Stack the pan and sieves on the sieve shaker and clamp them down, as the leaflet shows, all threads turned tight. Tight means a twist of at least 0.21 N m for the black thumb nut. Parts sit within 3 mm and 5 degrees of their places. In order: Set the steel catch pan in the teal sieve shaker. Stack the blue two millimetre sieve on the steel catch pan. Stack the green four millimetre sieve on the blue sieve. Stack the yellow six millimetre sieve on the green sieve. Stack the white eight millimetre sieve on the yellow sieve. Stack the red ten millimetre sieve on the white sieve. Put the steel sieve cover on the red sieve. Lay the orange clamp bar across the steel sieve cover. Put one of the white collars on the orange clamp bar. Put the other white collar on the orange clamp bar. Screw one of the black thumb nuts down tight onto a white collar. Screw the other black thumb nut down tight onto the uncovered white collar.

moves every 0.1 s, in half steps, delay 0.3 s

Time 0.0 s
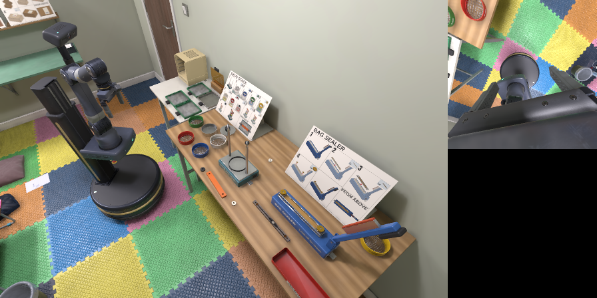C546 R356676502501600499484499401110e292647548

hold
R500496500
R500490500e500490500
R500480500e500478500
R498470500e498468502
R498462500e500462500
R498452500e502458498
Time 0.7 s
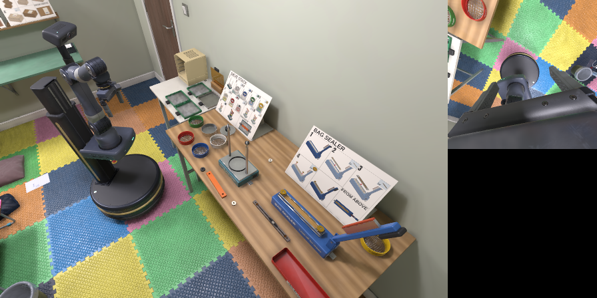C546 R356673502501600499484499401110e292645548

R500448500e504460498
R500450498e502458498
R500456500e500456500
R500458500e500456500
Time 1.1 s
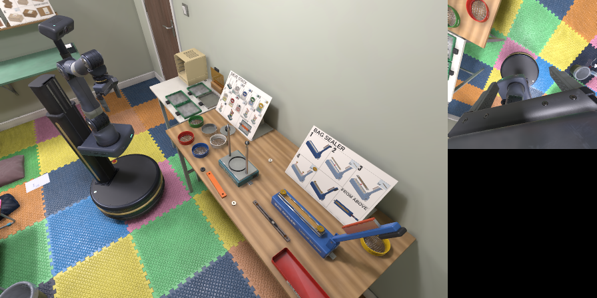C546 R356663502501600499484499401110e292636548

R500458500e500458500
R498456500e500458500
R498456500e500458500
R498456500e500456500
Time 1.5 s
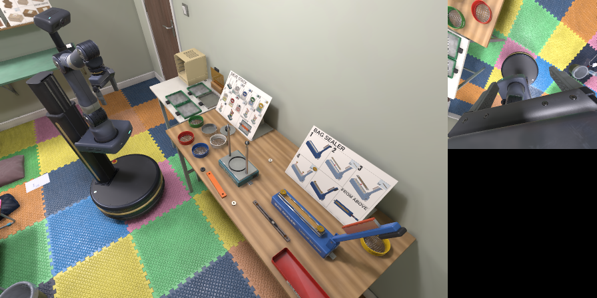C546 R356655502501600499484499401110e292629548

R500456498e500456500
R500456500e500456500
R500454500e500456500
R500456500e500456500
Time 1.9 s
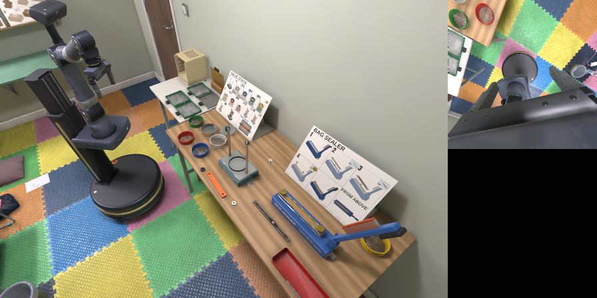C546 R356644502501600499484499401110e292617548

R500458500e500458500
R498456500e500458500
R498456500e500458500
R498458500e500458500
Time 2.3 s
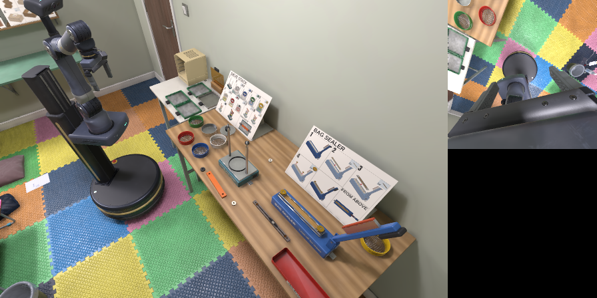C546 R356635502501600499484499401110e292608548

R500458500e500458500
R500458500e500458500
R500460498e500458500
R500468498e498458502
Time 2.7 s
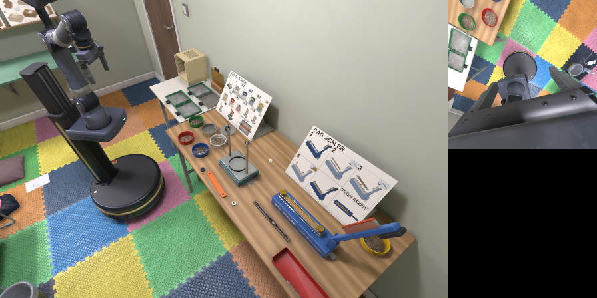C546 R356626502501600499484499401110e292599548

R498478500e496466502
R498486500e498482502
hold
R500498500
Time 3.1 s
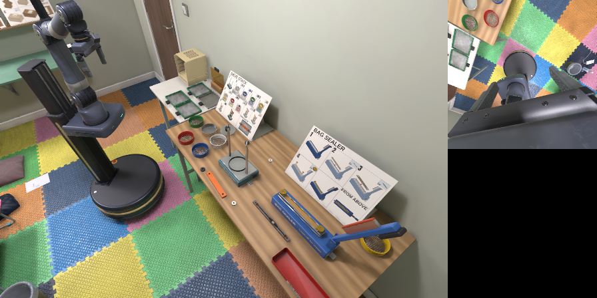C546 R356619502501600499484500401110e292592548

hold
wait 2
B501499501
B504494505
B508487511
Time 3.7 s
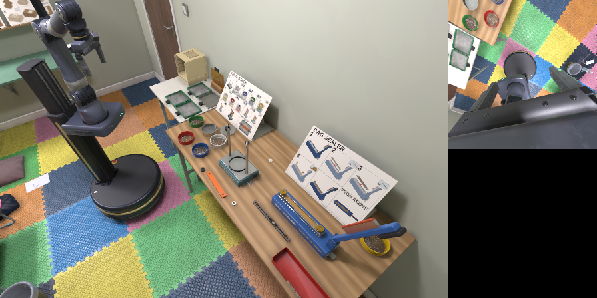C546 R356618502501600499484499401110e292589548

B512480518
B517475523
B521469529
B525464534
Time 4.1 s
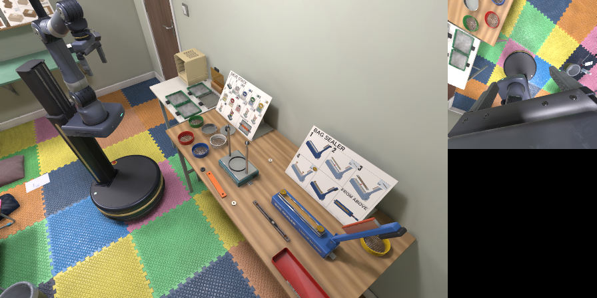C546 R359618499501600499487499401110e294589544

B528458539
B531454542
B534450546
B536447549
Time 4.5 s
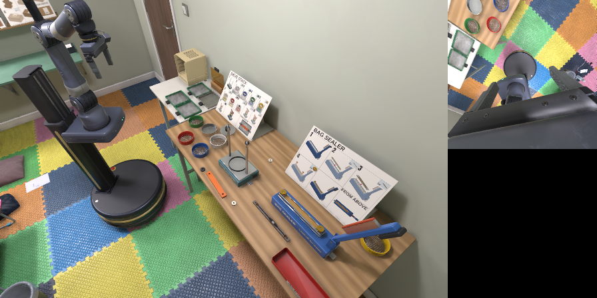C546 R372618492501600499497499400110e303589529

B539444552
B540444552
B541442554
B541441555
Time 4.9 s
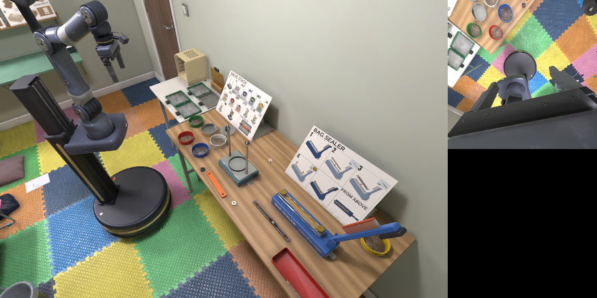C546 R393618482501600500511499401110e319589509

B541441555
B540443554
B539444552
B538445551
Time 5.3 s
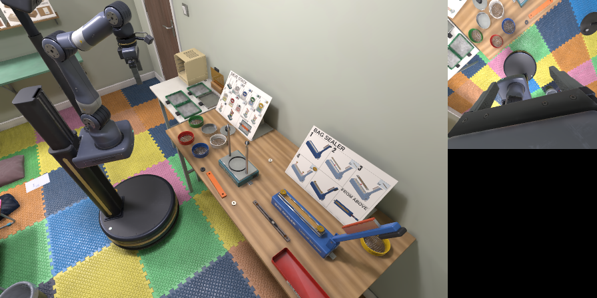C546 R418618475501600500527499404110e340589490

B535449547
B532453544
B529457540
B527461537
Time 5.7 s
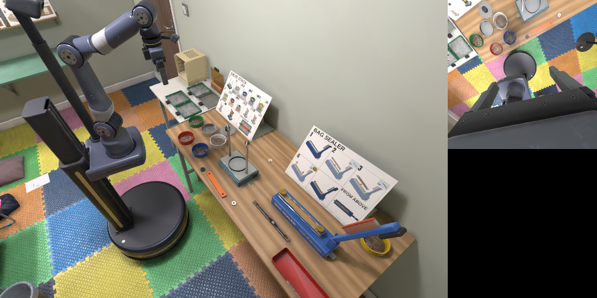C546 R441618473501600500542500409110e362589476

B523466531
B518472525
B514479519
B510485514
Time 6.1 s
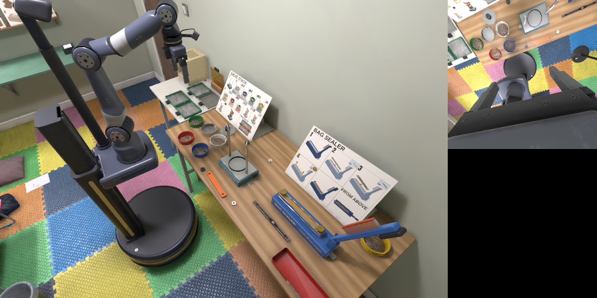C546 R458618473501600500552500414110e379589467

B506491509
hold
hold
hold
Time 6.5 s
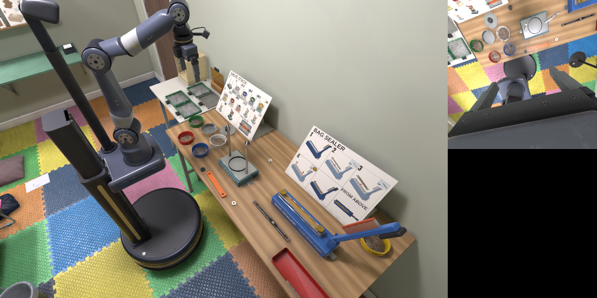C546 R465618474501600500555500417110e386589465

hold
hold
R499518510500504500500
R500538522500508500500
R501562534500514500500
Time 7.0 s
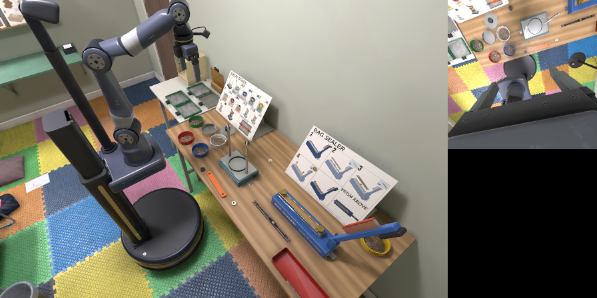C546 R464618474501600500555499417110e386589465

R500580544500518500500
R500588548500522500500
R500590550500524500500
R500590550500522500500
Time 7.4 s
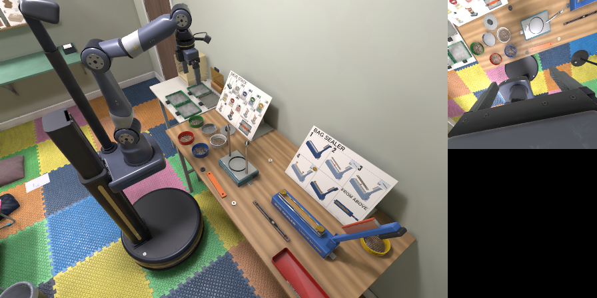C546 R465628480501600500549499413110e384589465

R500590550502522500500
R502592550502524500500
R502590550500524500500
R502592552500526500500
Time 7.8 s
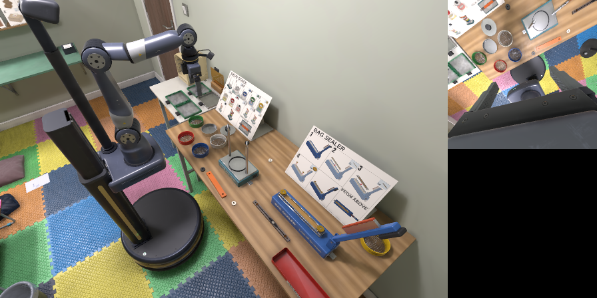C546 R465648491501600499533499406110e385589466

R500590550502526500500
R500590550502524500500
R502588548500524500500
R502590550500524500500
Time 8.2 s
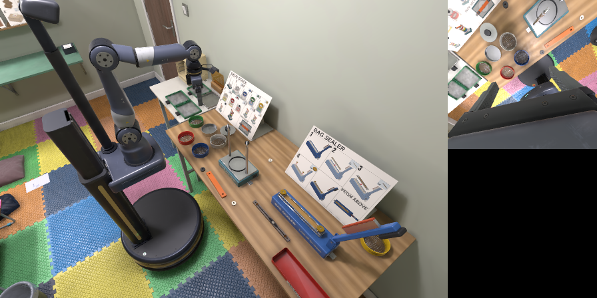C546 R465665501500600499517499402110e390590468

R502590550500524498500
R500588548502524498500
R502590550502526498500
R502588550500524500500
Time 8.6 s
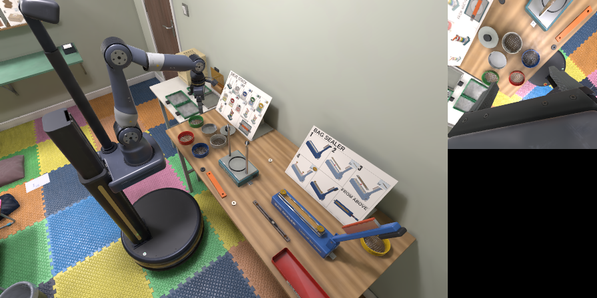C546 R466686512499600499499499400110e399592475

R502590550500524500500
R502588548502524498500
R502588548502524498500
R502592552502524500500
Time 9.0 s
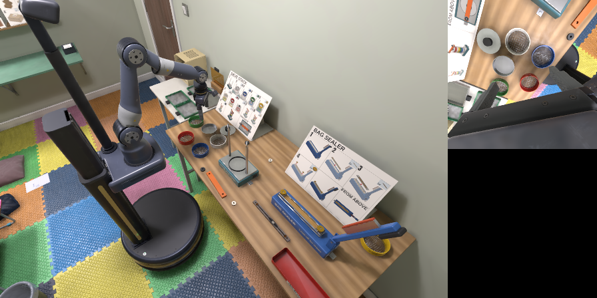C546 R466705523500600499480499402110e410597485

R502592552500522500500
R502584548500520498500
R502578542502518498500
R501562534502516500500
